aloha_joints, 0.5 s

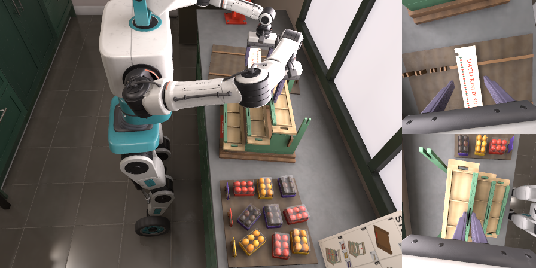R joints 109 19 -108 78 -70 83 -24, 521 -90 1021, 0 -1 -100, -98 18 0, 14. L joints 82 37 -91 66 86 -82 -74, 578 282 887, 1 0 -100, -97 24 -1, 90. Torso joints 397. Base. Camera 117 -841 1816, 11 60 -79, 99 -13 4
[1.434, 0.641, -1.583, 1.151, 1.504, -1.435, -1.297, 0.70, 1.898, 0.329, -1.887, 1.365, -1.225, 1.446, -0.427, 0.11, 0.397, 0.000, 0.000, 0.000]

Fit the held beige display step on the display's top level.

[1.434, 0.642, -1.584, 1.154, 1.503, -1.435, -1.294, 0.70, 1.888, 0.325, -1.889, 1.350, -1.232, 1.440, -0.437, 0.00, 0.397, 0.000, 0.000, 0.000]
